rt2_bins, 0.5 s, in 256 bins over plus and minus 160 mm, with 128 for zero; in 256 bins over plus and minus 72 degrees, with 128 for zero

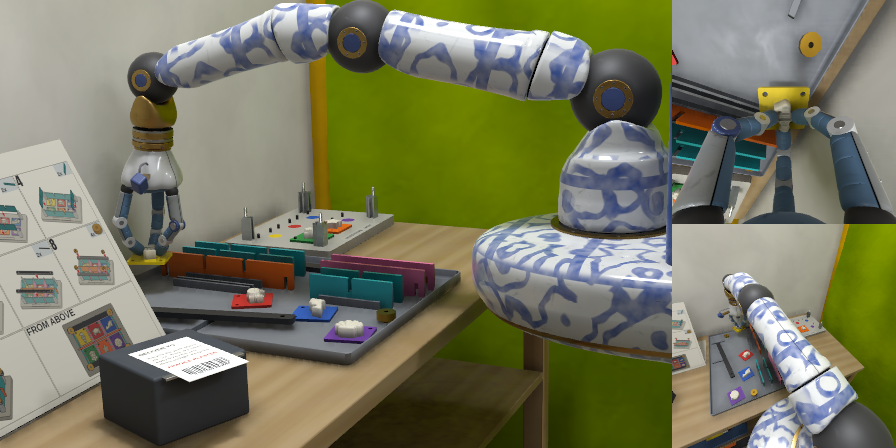R 733 83 871, 9 2 -100, 99 -11 9, 19, tips 0 -16 146, 16 9 146, -15 8 146. Base. Camera -257 1406 1286, 44 -87 -24, -89 -45 -4

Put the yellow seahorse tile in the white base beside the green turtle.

0 113 107 157 127 129 64 249 128 127 128 128 128 128 128 128 128 128 128 128
